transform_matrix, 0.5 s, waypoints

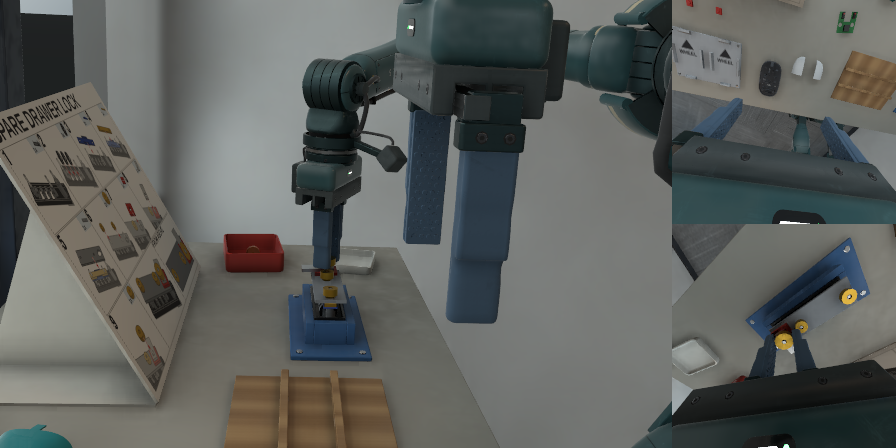R 456 -228 79, 0 0 -100, 39 92 0, 24. L 437 342 253, 0 0 -100, 0 -100 0, 110. Base. Camera 521 709 360, -8 -97 -25, -100 7 5
right matrix: -0.921 0.391 -0.002 0.456 0.391 0.921 0.001 -0.228 0.002 0.000 -1.000 0.079; gripper: 0.024
left matrix: 1.000 0.000 0.000 0.437 0.000 -1.000 0.000 0.342 0.000 0.000 -1.000 0.253; gripper: 0.110
base: 0.000 0.000 0.000

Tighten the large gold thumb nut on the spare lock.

right matrix: -0.075 0.997 -0.004 0.457 0.997 0.075 0.012 -0.229 0.012 -0.003 -1.000 0.078; gripper: 0.000
left matrix: 1.000 0.000 0.000 0.438 0.000 -1.000 0.000 0.342 0.000 0.000 -1.000 0.253
